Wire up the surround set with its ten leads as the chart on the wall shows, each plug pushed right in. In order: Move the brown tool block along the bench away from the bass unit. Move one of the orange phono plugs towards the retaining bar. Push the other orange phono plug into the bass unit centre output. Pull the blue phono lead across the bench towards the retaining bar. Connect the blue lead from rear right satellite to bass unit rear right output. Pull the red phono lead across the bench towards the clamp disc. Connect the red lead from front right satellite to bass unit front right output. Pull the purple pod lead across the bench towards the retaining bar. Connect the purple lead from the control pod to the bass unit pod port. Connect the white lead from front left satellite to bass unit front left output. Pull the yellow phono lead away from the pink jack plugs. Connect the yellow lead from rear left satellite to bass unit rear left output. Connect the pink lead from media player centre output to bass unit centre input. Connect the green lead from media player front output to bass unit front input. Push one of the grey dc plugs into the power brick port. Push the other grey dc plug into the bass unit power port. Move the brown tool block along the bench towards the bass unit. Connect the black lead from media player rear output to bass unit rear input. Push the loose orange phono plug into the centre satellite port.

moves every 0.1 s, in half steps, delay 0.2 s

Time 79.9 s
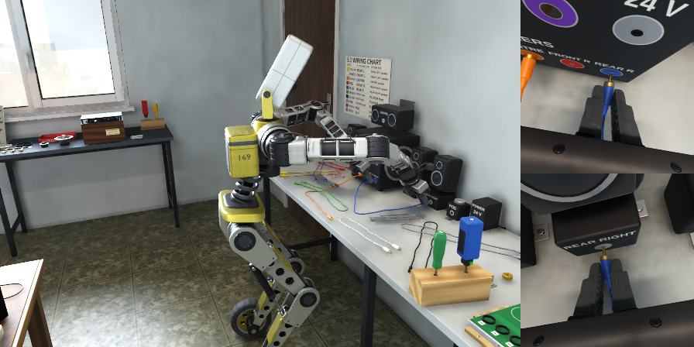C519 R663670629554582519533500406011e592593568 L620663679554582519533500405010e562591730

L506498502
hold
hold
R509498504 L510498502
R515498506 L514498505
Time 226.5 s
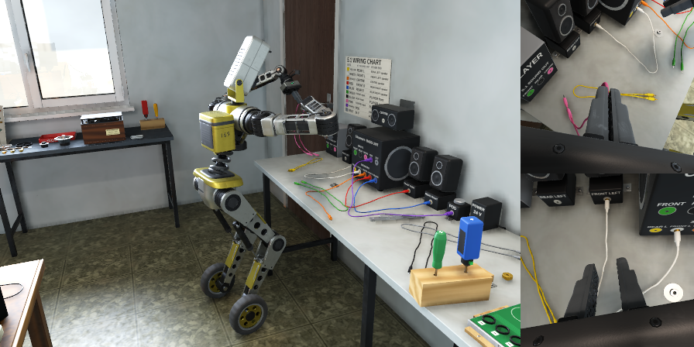C519 R582625735548582530552500415023e565588647 L552595811545573449425501434001e463582851

L419550473505516506500
L422558475505516506500
L428564477507516505500
L434572479508516506500
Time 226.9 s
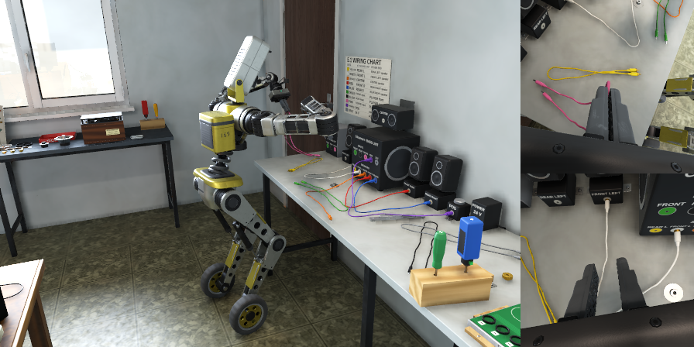C519 R582625735548582530552500415023e565588647 L534606805537577447418500443001e450587854

L439578482510516507500e458516500
L443580485510516507500e462512498
L444580483508516506500
L448580484509514504500
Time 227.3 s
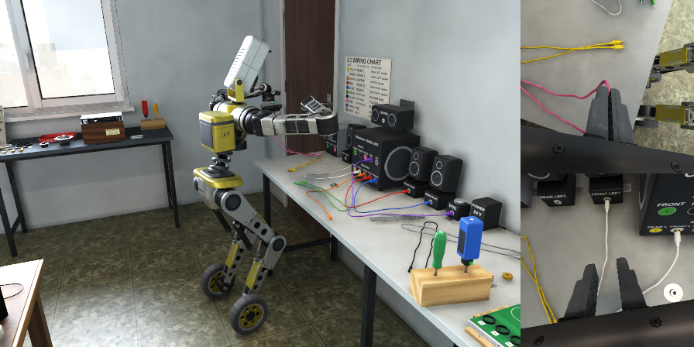C519 R582625735548582530552500415023e565588647 L519622800527581448411500454001e439592854

L451578486509512504500
L456576489508510503500
L462574491506508502500
L470568491505506503500
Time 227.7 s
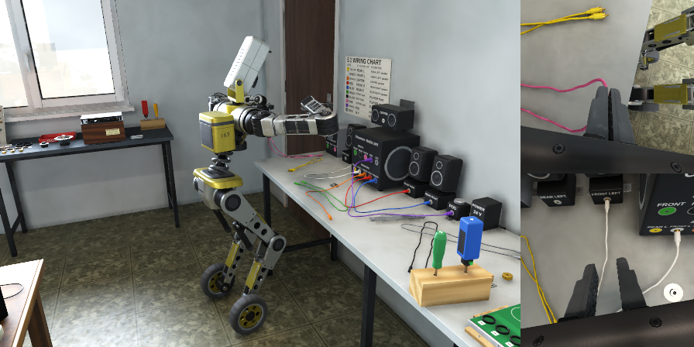C519 R582625735548582530552500415023e565588647 L508640797519585452407500463001e432596854

L477564494503504502500
L482560497504502501500
L484556499
L485554497502500501500
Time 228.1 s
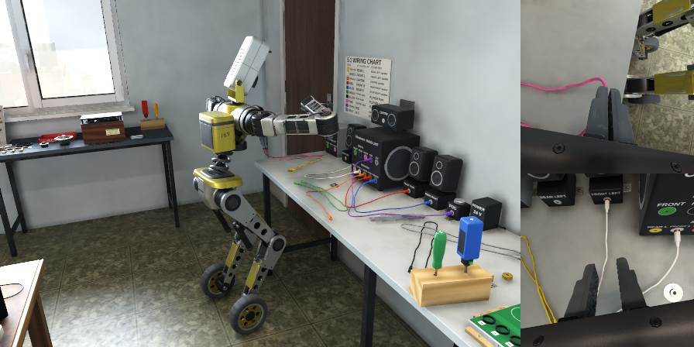C519 R582625735548582530552500415023e565588647 L502655796516587454406500467001e429599853

L487554498502500501500
L488554499
L488550499503500499500e503504499
L493530500e503502499
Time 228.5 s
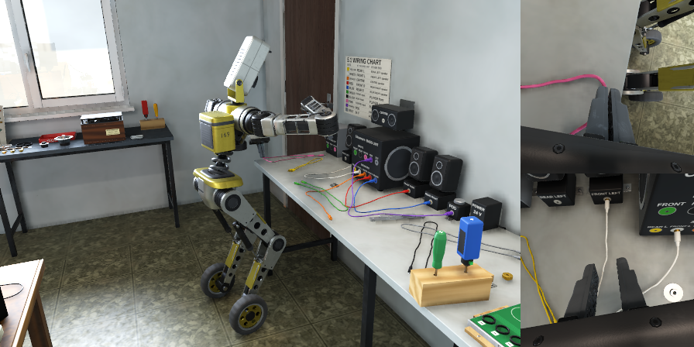C519 R582625735548582530552500415023e565588647 L499667795516588455406500467001e428603852

L500510500502500501500
L500502500
hold
hold
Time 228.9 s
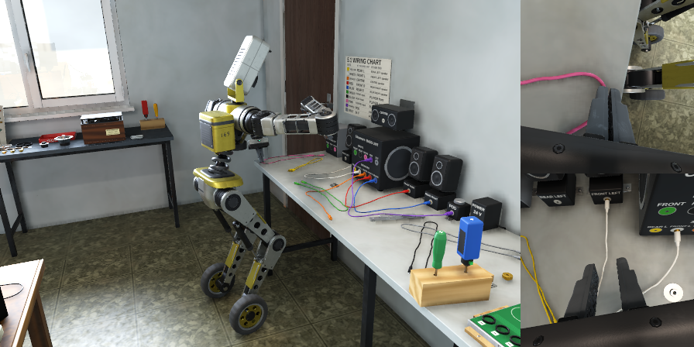C519 R582626735548582530552500415023e565588647 L497672795515588456406500467001e428604852

L500498500
hold
L500498500
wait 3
L506500480
